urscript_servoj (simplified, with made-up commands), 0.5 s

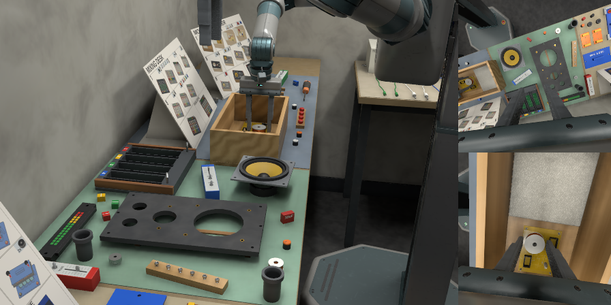R joints 87 10 -112 108 -101 70 1, 472 31 821, 0 0 -100, 98 18 0, 54. L joints 149 73 -124 108 112 -107 33, 451 497 1211, 0 0 -100, 0 100 0, 48. Torso joints 726. Base. Camera 29 1524 1451, 31 -85 -42, -94 -35 1
right: servoj([1.5159, 0.1733, -1.9600, 1.8908, -1.7605, 1.2138, 0.0145])
right: rq_move(147)
left: servoj([2.6032, 1.2787, -2.1655, 1.8789, 1.9500, -1.8724, 0.5733])
left: rq_move(159)
set_torso([0.726])
set_base([0.000, 0.000, 0.0000])

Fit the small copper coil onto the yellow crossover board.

right: servoj([1.5170, 0.1746, -1.9593, 1.8908, -1.7589, 1.2142, 0.0129])
left: servoj([2.5441, 1.6714, -2.1302, 2.0728, 1.6999, -1.9698, 0.4533])
